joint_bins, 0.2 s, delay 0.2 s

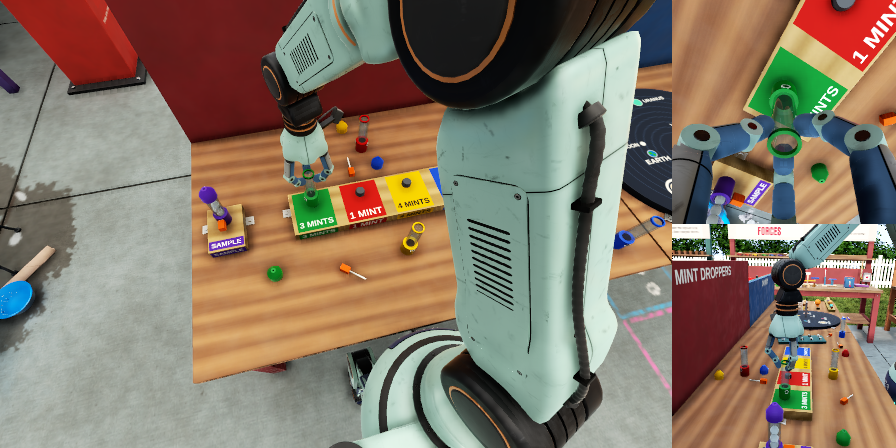R joints -19 23 104 -4 46 -158, 447 155 144, 0 -1 -100, -100 0 0, 19, tips 0 -17 145, 16 8 145, -16 9 145. Torso joints 292. Base. Head -14 62. Camera 33 194 685, 45 -11 -88, -24 -97 0

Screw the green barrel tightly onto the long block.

128 128 128 128 128 213 8 128 128 128 128 128 128 128 128 128 128 128 128 128 128 128
